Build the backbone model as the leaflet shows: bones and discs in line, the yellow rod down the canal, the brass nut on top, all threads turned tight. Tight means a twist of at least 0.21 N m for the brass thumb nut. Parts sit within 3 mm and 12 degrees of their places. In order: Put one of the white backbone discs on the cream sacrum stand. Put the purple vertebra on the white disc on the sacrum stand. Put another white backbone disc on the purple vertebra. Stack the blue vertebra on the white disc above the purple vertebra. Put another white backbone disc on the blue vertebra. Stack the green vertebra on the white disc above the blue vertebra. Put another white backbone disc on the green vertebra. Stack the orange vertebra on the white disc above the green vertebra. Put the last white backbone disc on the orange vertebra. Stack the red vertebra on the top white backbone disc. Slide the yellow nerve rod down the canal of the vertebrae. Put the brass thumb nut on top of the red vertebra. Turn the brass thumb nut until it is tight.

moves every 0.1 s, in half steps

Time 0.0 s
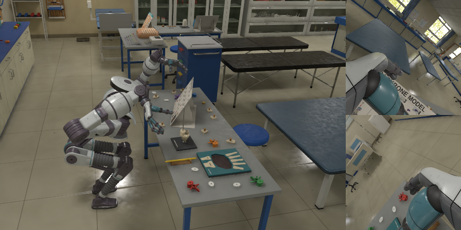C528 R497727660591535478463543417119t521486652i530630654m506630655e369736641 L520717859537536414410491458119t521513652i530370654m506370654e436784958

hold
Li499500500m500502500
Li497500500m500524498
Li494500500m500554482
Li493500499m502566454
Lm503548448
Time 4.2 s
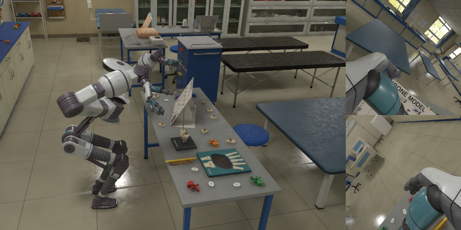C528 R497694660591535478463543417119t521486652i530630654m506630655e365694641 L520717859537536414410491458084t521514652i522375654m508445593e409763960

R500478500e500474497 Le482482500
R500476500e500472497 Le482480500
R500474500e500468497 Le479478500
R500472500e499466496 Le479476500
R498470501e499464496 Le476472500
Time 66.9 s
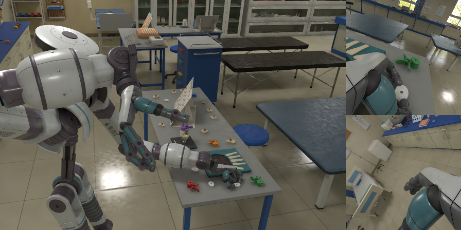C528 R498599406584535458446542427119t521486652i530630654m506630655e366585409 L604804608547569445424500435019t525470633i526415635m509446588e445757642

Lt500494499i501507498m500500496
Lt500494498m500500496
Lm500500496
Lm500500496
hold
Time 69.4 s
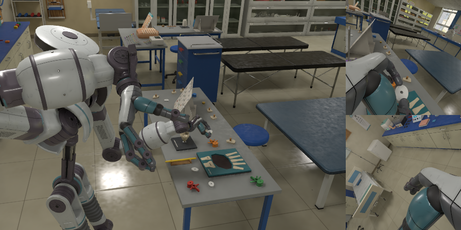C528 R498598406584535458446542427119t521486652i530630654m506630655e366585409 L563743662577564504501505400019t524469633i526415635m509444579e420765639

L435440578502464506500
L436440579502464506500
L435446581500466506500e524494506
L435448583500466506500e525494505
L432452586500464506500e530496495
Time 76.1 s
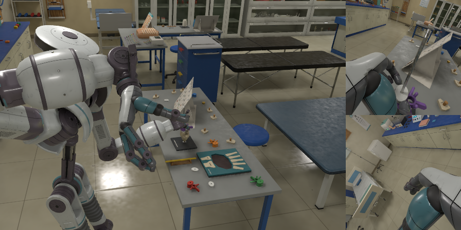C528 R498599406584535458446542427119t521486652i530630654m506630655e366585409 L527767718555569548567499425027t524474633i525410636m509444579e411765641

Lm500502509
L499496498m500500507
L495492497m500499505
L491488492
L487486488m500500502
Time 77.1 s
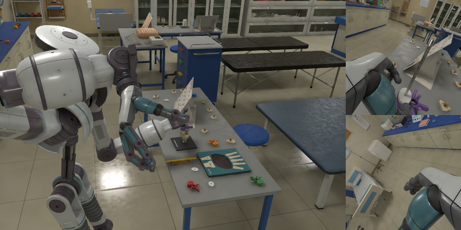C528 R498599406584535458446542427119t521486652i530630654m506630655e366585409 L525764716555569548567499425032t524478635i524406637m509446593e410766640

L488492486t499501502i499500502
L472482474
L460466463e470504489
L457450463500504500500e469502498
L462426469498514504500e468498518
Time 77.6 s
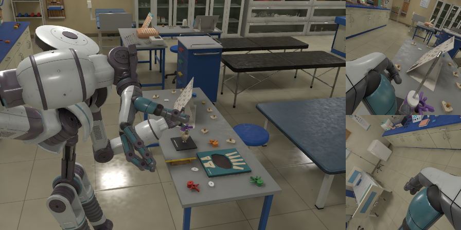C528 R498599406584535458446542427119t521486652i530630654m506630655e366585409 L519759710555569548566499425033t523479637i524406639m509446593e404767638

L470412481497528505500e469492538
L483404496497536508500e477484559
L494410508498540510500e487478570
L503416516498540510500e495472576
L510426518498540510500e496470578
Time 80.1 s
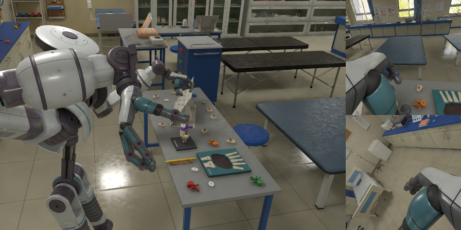C528 R498599406584535458446542427119t521486652i530630654m506630655e366585409 L529708721535588469418513444033t523479637i524406639m509446593e394726704

L518500511503540500500
L520498511501540502500
L520500511501538502500
L521502509501538502500
L521506509501540504500
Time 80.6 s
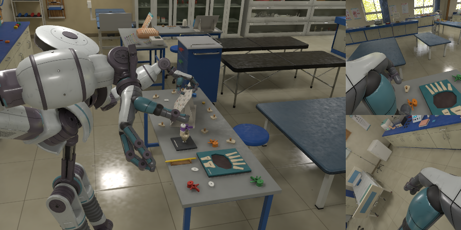C528 R498599406584535458446542427119t521486652i530630654m506630655e366585409 L533708723523589461405512472033t523479637i524406639m509446593e401717710

L521506509501540504500
L522506507500540506500
L522510504498540504500
L522508504498540504500
L522512504500538506500
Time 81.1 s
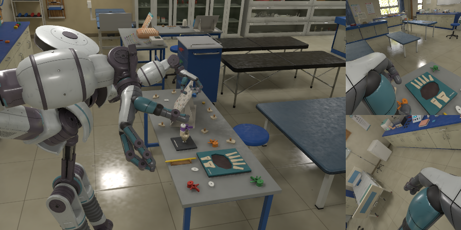C528 R498599406584535458446542428119t521486652i530630654m506630655e366585409 L538711724503590456401508511033t523479637i524406639m509446593e413705716

L521510503499538508500
L520512501499538508500
L518510500499536508500
L516510500498532507500
L511506501500526506500
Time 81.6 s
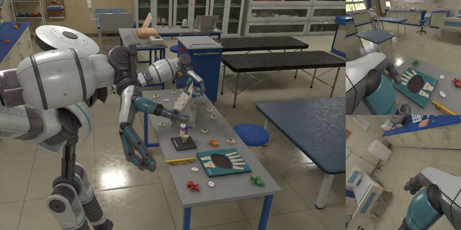C528 R498599406584535458446542428119t521486652i530630654m506630655e366585409 L542713724483589457409502542033t523479637i524406639m509446593e431695717

L506504500501520504500
L503500500501512504500
hold
hold
hold
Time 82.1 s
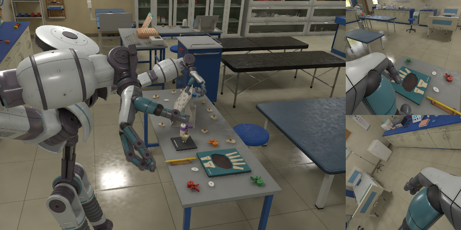C528 R498599406584535458446542427119t521486652i530630654m506630655e366585409 L542714724476588459414500550033t523479637i524406639m509446593e438693716

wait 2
B500501500
B499503499
B498504499
B497506498
L498500501 B497507498
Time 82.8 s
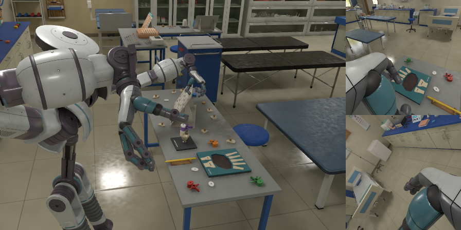C528 R498599406584535458446542428119t521486652i530630654m506630655e365585410 L542714725476588459414500550033t523479637i524406639m509446593e437693717

B496509498
B496510498
B495511497
B495512496
B494514496
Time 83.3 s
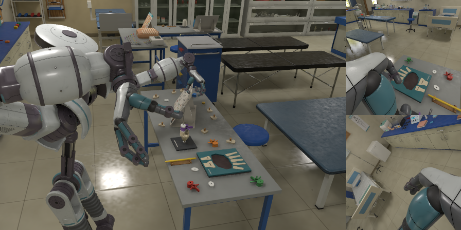C528 R494599410583535457445542428119t521486652i530630654m506630655e362585416 L542713729476588460414500551033t523479637i524406639m509446593e437693722

B493516496
B493517496
B492518496
B492520495
B491521494
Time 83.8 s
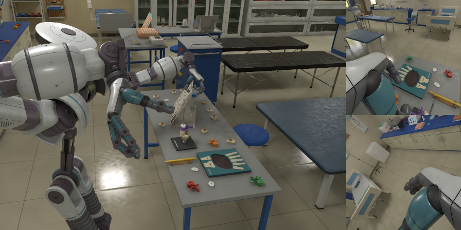C528 R489599417583535456444542429119t521486652i530630654m506630655e356585425 L541713735475588460415500552033t523479637i524406639m509446593e436693730

B491522494
B490523494
B489525494
B489526493
B488528493
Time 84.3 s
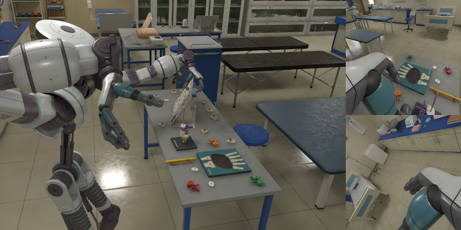C528 R480599428582535454442542430119t521486652i530630654m506630655e349585438 L540713744474588461416500554033t523479637i524406639m509446593e435693741

B488529493
B487530492
B487530492
B487531492
B486533492
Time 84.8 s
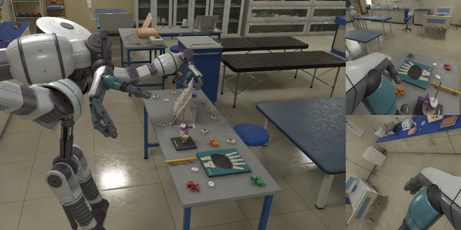C528 R471599441580535452441542432119t521486652i530630654m506630655e340585454 L539713756473588461418500557033t523479637i524406639m509446593e434693755

B486534491
B485535490
B485536491
B485537491
B485537491
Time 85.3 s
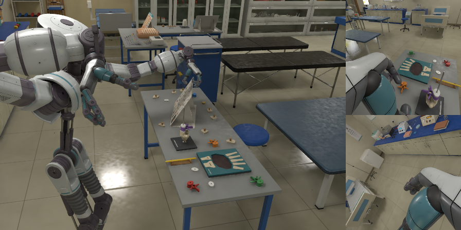C528 R461599457579535450438542434119t521486652i530630654m506630655e330585474 L539713769472588462419500559033t523479637i524406639m509446593e434693772

B484538490
B483539489
B483540489
B483540489
B483541490
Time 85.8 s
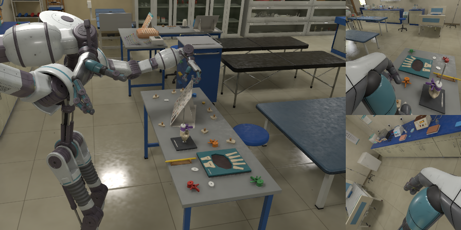C528 R449599474577535447436542436119t521486652i530630654m506630655e319585496 L539713783470588463422500562033t523479637i524406639m509446593e434693790

B482542490
B482543489
B482543489
B482543488
B482543489
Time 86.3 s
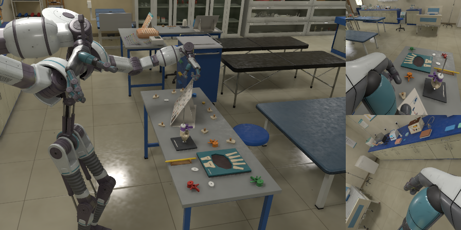C528 R438599494575535444434542438119t521486652i530630654m506630655e309585521 L539713799469588464424500565033t523479637i524406639m509446593e434693810

B482544488
B481545489
B481545488
B481545489
B481545488
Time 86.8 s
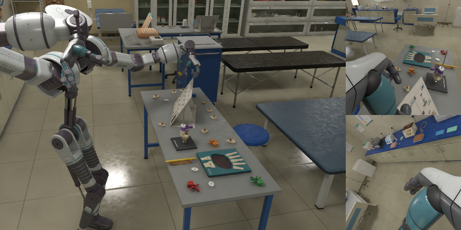C528 R427599515572535441431542441119t521486652i530630654m506630655e299585547 L540713816468588466427500568033t523479637i524406639m509446593e436693831

B481545488
B481545488
B481546488
B481546488
B481546488
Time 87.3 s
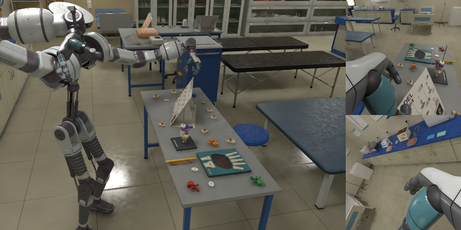C528 R417599536570535438429542444119t521486652i530630654m506630655e290585574 L542713833466588467430500571033t523479637i524406639m509446593e439693852

B481545489
B481545489
B481545488
B481545488
B481545488
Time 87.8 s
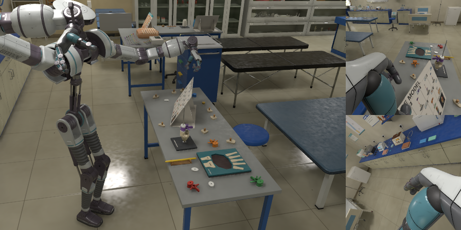C528 R407599559567535435427542447119t521486652i530630654m506630655e282585601 L545713849465588468433500574033t523479637i524406639m509446593e442693873

B482544489
B482544489
B482543489
B482543489
B482542489
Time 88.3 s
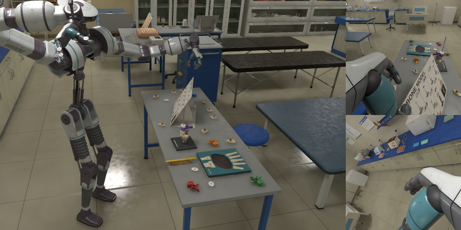C528 R399599580565535432425542450119t521486652i530630654m506630655e276585628 L548714866464588470435500576033t523479637i524406639m509446593e446693893

B482542489
B482541489
B483541489
B483540490
B484539490
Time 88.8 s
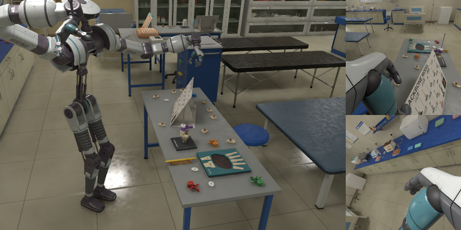C528 R392599599562535430423542452119t521486652i530630654m506630655e270585653 L551713879463588471438500579033t523479637i524406639m509446593e451693912

B484538490
B484538490
B484537490
B485536491
B486535491
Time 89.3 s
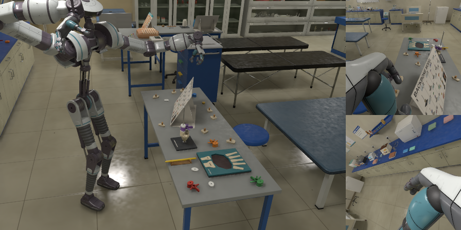C528 R386599619560535428421542455119t521486652i530630654m506630655e266585676 L555713893462588472441500581033t523479637i524406639m509446593e456693929

B486534491
B486533491
B486532492
B487531492
B487530492
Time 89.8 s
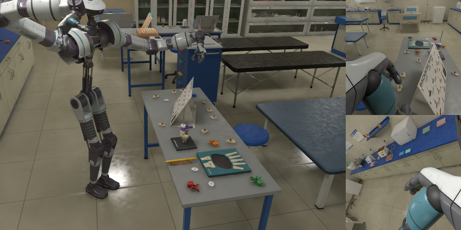C528 R382599636558535426420542457119t521486652i530630654m506630655e264585697 L558714905461588473443500582033t523479637i524406639m509446593e460693944

B488529492
B488527493
B489526494
B489525494
B490524494
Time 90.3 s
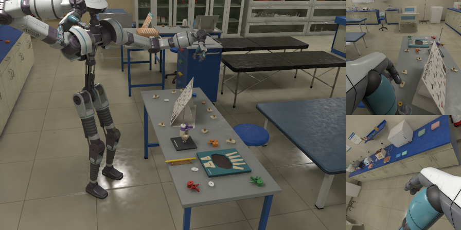C528 R379599650556535425419542459119t521486652i530630654m506630655e262585714 L561714915460588474445500584033t523479637i524406639m509446593e464693956

B491523494
B491521494
B491520495
B492518495
B493517496
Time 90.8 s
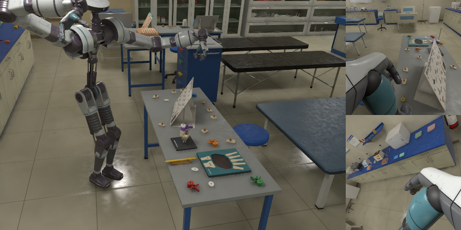C528 R376599662554535424418542461119t521486652i530630654m506630655e261585727 L564714923460588475447500585033t523479637i524406639m509446593e468693965

B493516496
B494515496
B495513496
B495512497
B495510498
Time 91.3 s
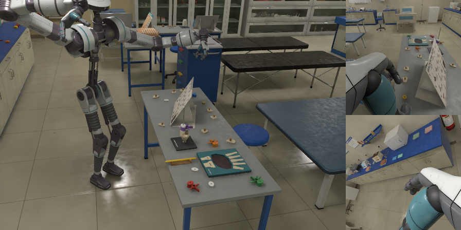C528 R375599670553535423418542462119t521486652i530630654m506630655e260585736 L566714928459588476448500586033t523479637i524406639m509446593e470693971

B496509498
B497507498
B498506498
B498504499
B499503499
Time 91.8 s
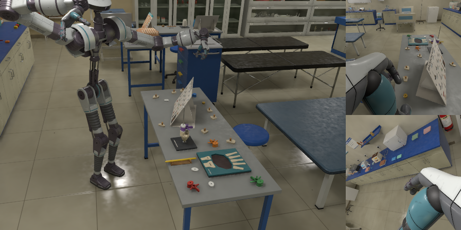C528 R374599674553535423417542463119t521486652i530630654m506630655e260585740 L567713931459588476449500586033t523479637i524406639m509446593e472693974

hold
hold
hold
L500502500501494502500
L503504500503486503500
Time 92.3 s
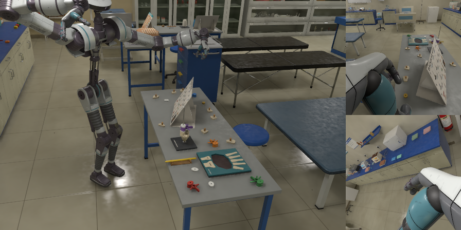C528 R374599674553535423417542463119t521486652i530630654m506630655e260585741 L567713931459588476449500586033t523479637i524406639m509446593e471693975

L504506505505478503500
L505508506505472503500
L505514506506466500500
L504520507506462500500
L502522509506460498500
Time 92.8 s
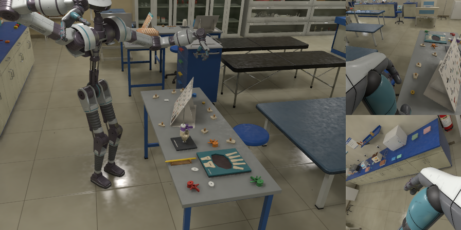C528 R374599674553535423417542463119t521486652i530630654m506630655e260585741 L569717932464589471428494569033t523479637i524406639m509446593e464695981

L504524510506460495500
L504530510505460490500
L502532511505460488500
L499534511504462483500
L499532511504464480500
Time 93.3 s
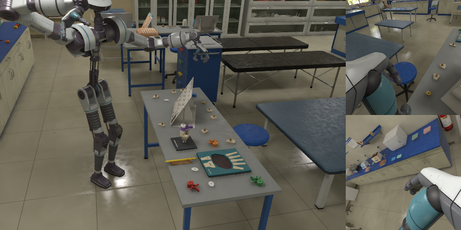C528 R374599674553535423417542463119t521486652i530630654m506630655e260585741 L571723934483592465409498541033t523479637i524406639m509446593e450702989

L498536510504466478500
L498536510505466475500
L496538511505468472500
L496538511505472469500
L497538508508476467500
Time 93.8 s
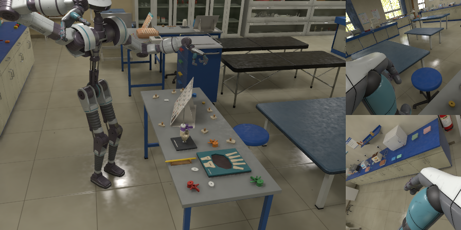C528 R374599674553535423417542463119t521486652i530630654m506630655e260585741 L571732937513594468403518514033t523479637i524406639m509446593e434717989

L495540507507478465500
L494542505507480462500
L494544505506484461500
L494546502506490461500
L497546503504494459500
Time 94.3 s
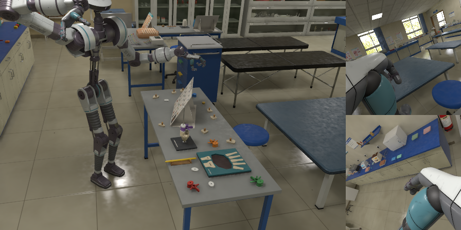C528 R374599674553535423417542463119t521486652i530630654m506630655e260585741 L571741939546586477412548502033t523479637i524406639m509446593e416736979

L497550500503500458500
L497556497501506459500
L497556497503514463500
L499556498501520467500
L502550499499524477500
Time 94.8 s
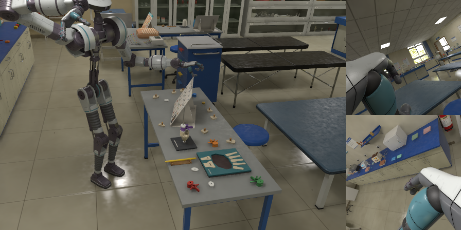C528 R374599673553535423417543463119t521486652i530630654m506630655e260585741 L572753939569567474432573509033t523479637i524406639m509446593e407734984

L502546499499526487500e571352606
L502540496500528494500e577370573
L502542490502532499500e590378549
L504544489502536506500e608374533
L506542492505540512500e619374515
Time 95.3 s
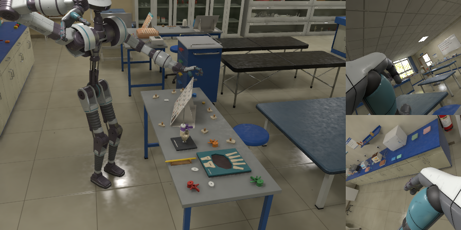C528 R374599674553535423417542463119t521486652i530630654m506630655e260585741 L571763936564563456441577525033t523479637i524406639m509446593e426702999

L506540495507538518500
L506532498510536521500e593424485
L506530498511534522500e571456478
L506528498512532526500e554480474
L505528496514530528500e549498471
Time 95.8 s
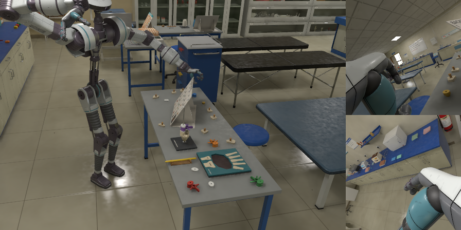C528 R374599674553536423417542463119t521486652i530630654m506630655e260585741 L571773935537575446441564548033t523479637i524406639m509446593e447687998

L509524495515528529500e548506466
L506528495515526529500e545516463
L507526496516524531500e545524458
L507524496518524532500e546528452
L507520496518522532500e551526445
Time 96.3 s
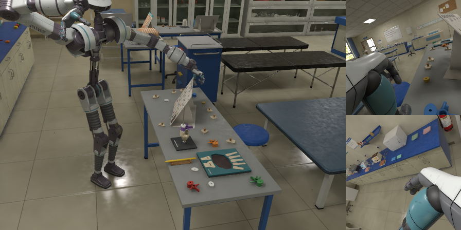C528 R374598674553535423417542463119t521486652i530630654m506630655e260585741 L571779934505587451440542569033t523479637i524406639m509446593e458692988

L505524496518520532500
L506522495518520530500
L506524495519518531500
L506524495518516530500
L506520495516514528500
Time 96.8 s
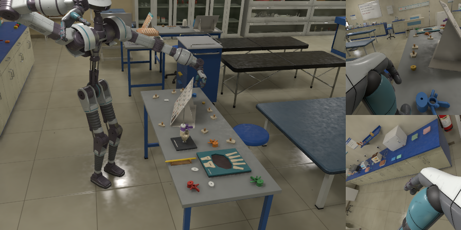C528 R374599674553535423417542463119t521486652i530630654m506630655e260585741 L571786934474590466445515582033t523479637i524406639m508446593e473697971

L502522493515512524500
L498526491514510519500
L492528488511506512500
L488530486
L489524491
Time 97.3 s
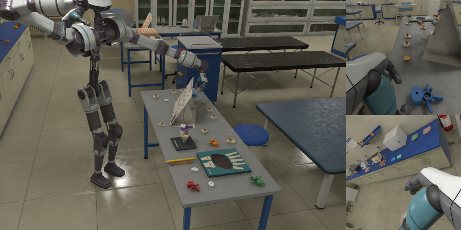C528 R374599673553535423417542463119t521486652i530630654m506630655e260585741 L570792932459588476449500586033t523479637i524406639m509446593e482699956

hold
hold
L500500500
hold
L497502497
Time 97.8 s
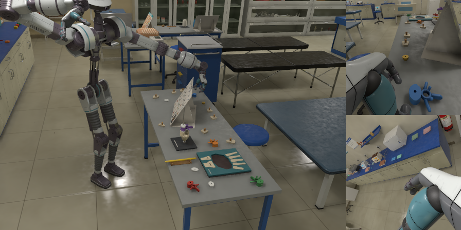C528 R374599674553535423417542463119t521486652i530630654m506630655e260585741 L569793932460588477449500586033t523479637i524406639m509446593e481700956

L491510489500502500500
L481518482
L476526476
L474526480498502501500
L479526482497502500500
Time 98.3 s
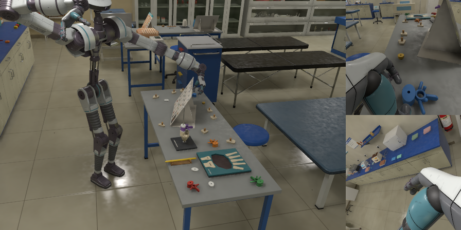C528 R374599674553535423417542463119t521486652i530630654m506630655e260585741 L565797928459588477450499587033t523479637i524406639m509446593e478702960

L483524483
L488522489
L492518494500502500500
L495510497
hold
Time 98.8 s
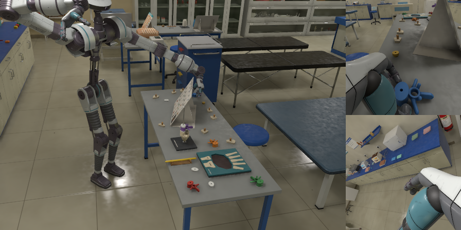C528 R374599674553535423417542463119t521486652i530630654m506630655e260585741 L562802925459588477452500588033t523479637i524406639m509446593e477704960

hold
hold
Lt501497496i501502497
Lt501494496i501504496
Li501504497
Li501504499
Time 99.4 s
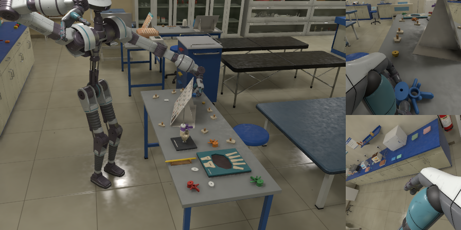C528 R374599674553535423417542463119t521486652i530630654m506630655e260585741 L562802925459588477452500588026t524474633i525410635m509446593e477704960

Li501505500
Lt500499500
Lt500496500i500501500
Lt500498499i500501499m500500499
Lt500496499i500504499m500500496
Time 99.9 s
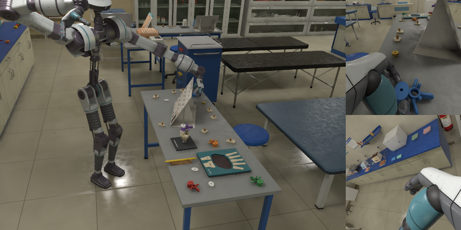C528 R374599674553535423417542463119t521486652i530630654m506630655e260585741 L562802925459588477452500588023t524472633i525412635m509446592e477704960

Lt501494498i501507498
Lm500500496
Lt501493498i501507498m500500496
Lm500500496
Lm500500496
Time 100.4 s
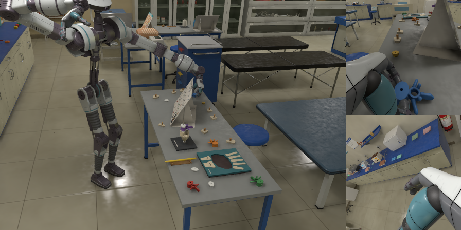C528 R374599674553535423417542463119t521486652i530630654m506630655e260585741 L562802925459588477452500588021t524471633i525414635m509445585e477704960

Lt500494499m500500496
hold
L502488499m500500496
L506468498
L513444494
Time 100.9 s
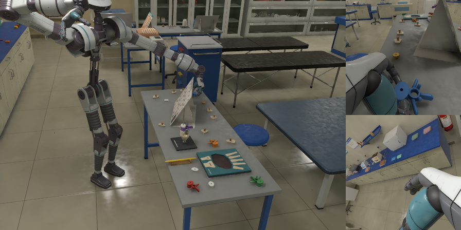C528 R374599674553535423417542463119t521486652i530630654m506630655e260585741 L562799925459588477452500588021t524471633i525414635m509445580e477702962

L519428486m500499498
L528414478497500497500
L535404470492500494500
L541398465485500489500
L541396459481498485500
